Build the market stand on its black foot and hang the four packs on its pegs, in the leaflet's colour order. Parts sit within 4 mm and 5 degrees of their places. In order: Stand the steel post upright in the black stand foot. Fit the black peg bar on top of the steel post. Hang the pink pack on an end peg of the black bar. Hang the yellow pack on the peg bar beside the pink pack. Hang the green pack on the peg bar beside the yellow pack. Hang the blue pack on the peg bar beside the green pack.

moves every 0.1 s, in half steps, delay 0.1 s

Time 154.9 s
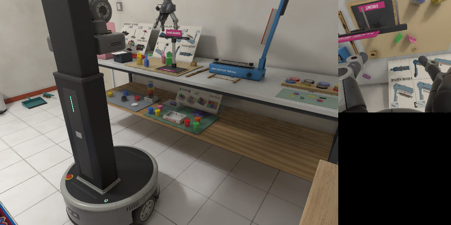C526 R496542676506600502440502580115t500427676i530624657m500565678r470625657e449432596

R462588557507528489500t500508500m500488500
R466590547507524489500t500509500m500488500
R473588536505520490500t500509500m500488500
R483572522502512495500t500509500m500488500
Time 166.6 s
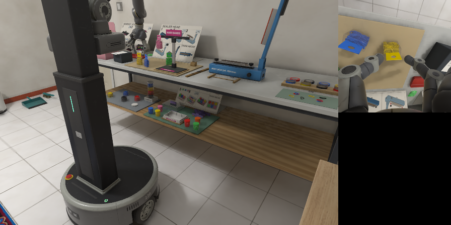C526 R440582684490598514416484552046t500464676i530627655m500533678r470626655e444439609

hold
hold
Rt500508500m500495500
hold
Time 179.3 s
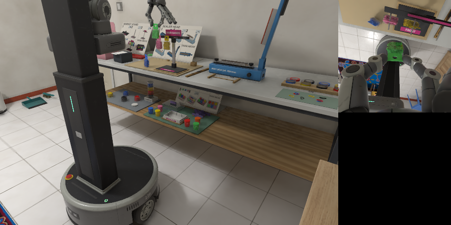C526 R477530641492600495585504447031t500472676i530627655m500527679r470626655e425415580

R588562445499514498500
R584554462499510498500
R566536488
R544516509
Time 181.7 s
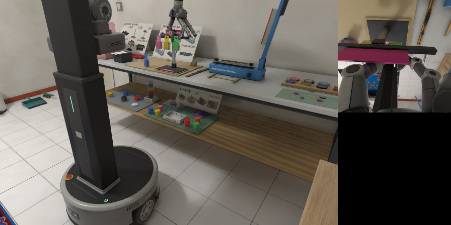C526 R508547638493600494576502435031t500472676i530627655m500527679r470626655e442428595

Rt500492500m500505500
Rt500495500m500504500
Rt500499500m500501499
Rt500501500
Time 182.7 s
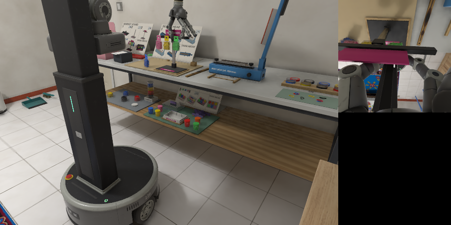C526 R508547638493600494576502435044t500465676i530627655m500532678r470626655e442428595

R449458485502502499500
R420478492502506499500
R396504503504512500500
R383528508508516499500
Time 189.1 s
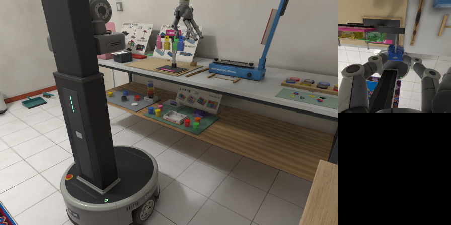C526 R515545619493599515577515438032t500472676i530627655m500527679r470626655e445421577

R504502505
R508504510500502500500
R512504515
R516502520500502500500
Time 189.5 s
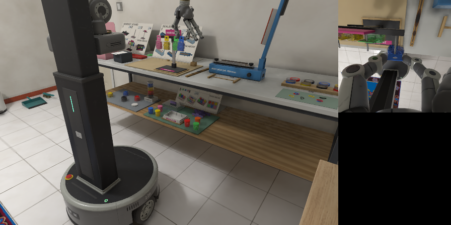C526 R516546620493599515576515437032t500472676i530627655m500527679r470626655e446421578

R515502518
R515502516
R509504514
R508506510
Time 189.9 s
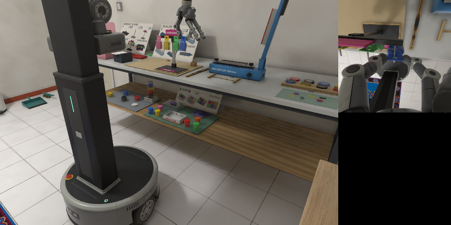C526 R520546624493599515576515436032t500472676i530627655m500527679r470626655e449424581

R507506508
R506506504
R503504503
hold
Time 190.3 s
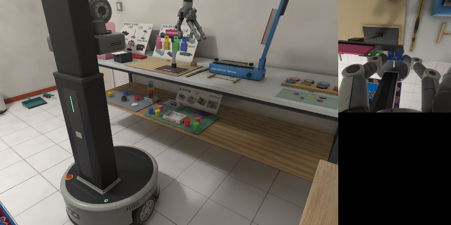C526 R521548626493599515576515436032t500472676i530627655m500527679r470626655e450425582

R500500500
hold
Rt500495500m500505500
Rt500492500
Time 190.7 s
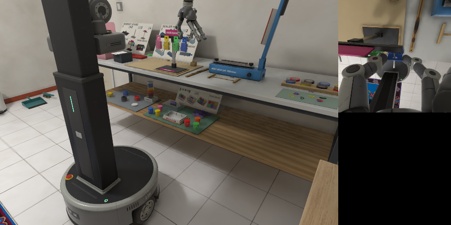C526 R521548626493599515576515436032t500472676i530627655m500527679r470626655e451425582

hold
Rt500496500m500505500
Rt500501500m500503499
Rt500504500
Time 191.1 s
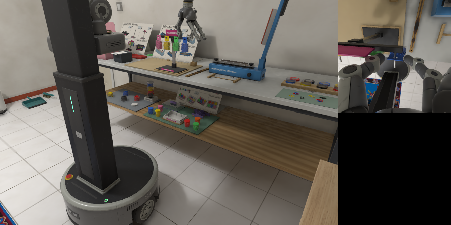C526 R521548626493599515576515436045t500465676i530627655m500533679r470626655e451425582

hold
hold
hold
hold
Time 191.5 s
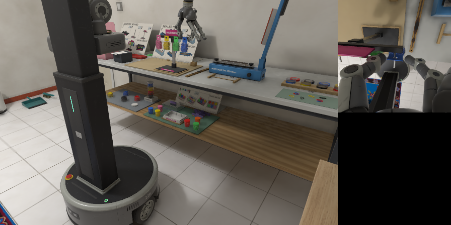C526 R521548626493599515576515436042t500468676i530627655m500534678r470626655e451425582

hold
hold
hold
R493478492
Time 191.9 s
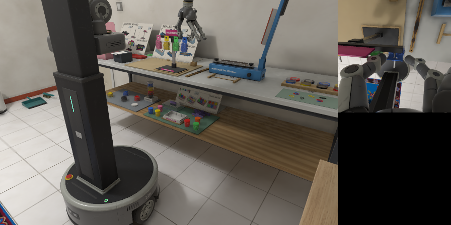C526 R521548626493599515576515436042t500469676i530627655m500534678r470626655e451425582

R484458487
R470456494499498496500
R456468513497498493500
R445484536496496489500
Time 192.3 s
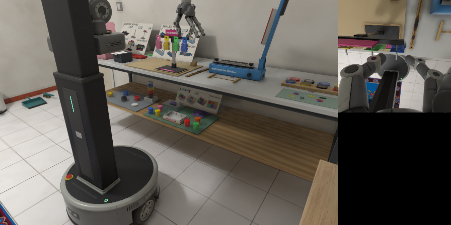C526 R518541624494599515576514437042t500469676i530627655m500534678r470626655e445421579

R439496549495496487500
R436500552497496486500
R441500552497498486500
R463500550498498490500
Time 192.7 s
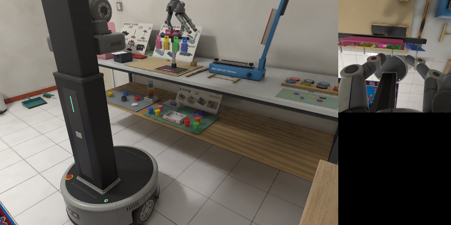C526 R503539635505599512579503438042t500469676i530627655m500534678r470626655e432416578

R489502549498498494500
R507502536
R512500519
R511500511
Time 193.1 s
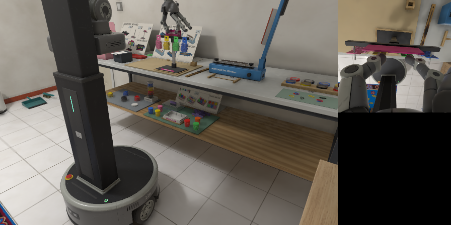C526 R501539644509599510579499439042t500469676i530627655m500534678r470626655e431418582

R511500511
R509500512
R508500510
hold
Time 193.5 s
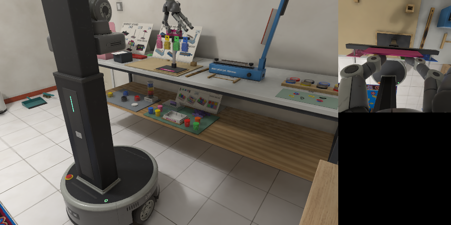C526 R503539646509599511579500439042t500469676i530627655m500534678r470626655e433419584

hold
R497500497
R493500494t500501499m500501499
R493500492m500501500
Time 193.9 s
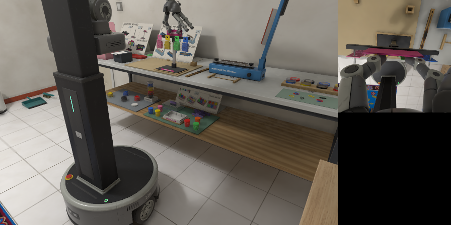C526 R503539646509599511579500439042t500469676i530627655m500534678r470626655e433419584

R495498491
R495500491
R492500490t500499501
R489500489
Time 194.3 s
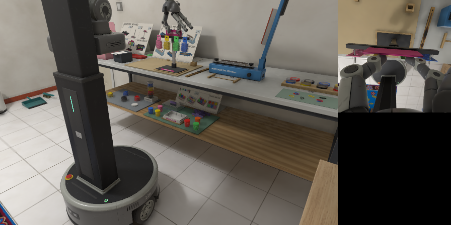C526 R502539645509599511579500439042t500470675i530627655m500535678r470626655e432418583

R492498490m500499500
R495500493
hold
hold
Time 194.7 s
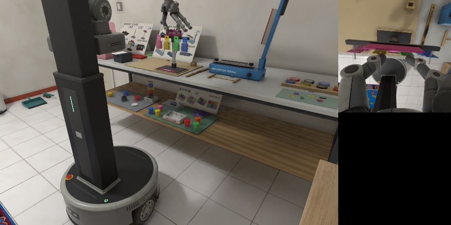C526 R500539643509599511579500439043t500469676i530627655m500535678r470626655e431417581

hold
R492484490
R485466482
R481446477
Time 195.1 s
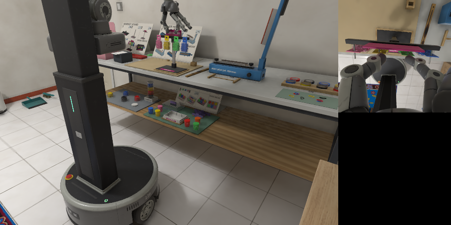C526 R500538642509599511579500439042t500469676i530627655m500534678r470626655e430417580

R483440477
R487450483
R492466490
R496482495
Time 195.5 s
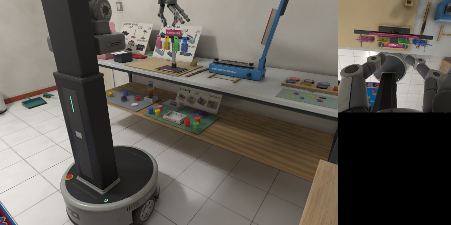C526 R496526637509599511579500439042t500469676i530627655m500534678r470626655e425413571

hold
hold
hold
hold
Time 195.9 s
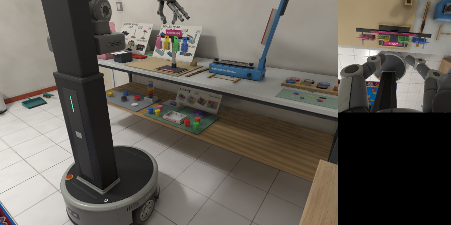C526 R496524637509599511579500439042t500469676i530627655m500534678r470626655e424412569

hold
hold
hold
hold
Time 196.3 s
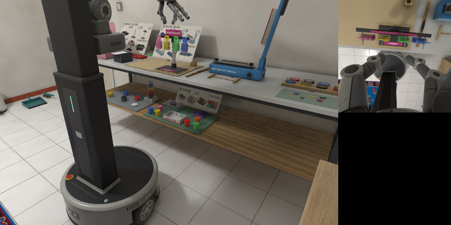C526 R496524637509599511579500439042t500469676i530627655m500534678r470626655e424412570

hold
hold
hold
hold
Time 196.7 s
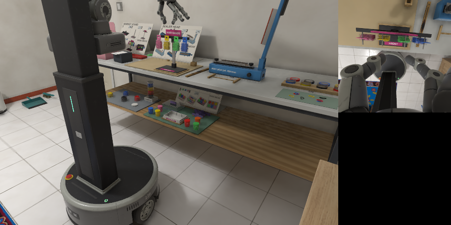C526 R496524637509599511579500439042t500469676i530627655m500534678r470626655e424412570

done
